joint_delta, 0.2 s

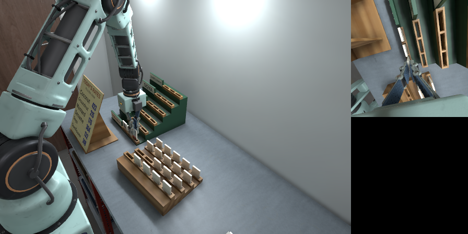R joints -21 41 20 108 -22 34 -36, 406 282 922, -1 0 -100, 100 1 -1, 5. Torso joints 449. Base. Camera 84 -370 1511, 52 62 -58, 78 -62 5

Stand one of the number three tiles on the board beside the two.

R493515491500492483507495 B500500500
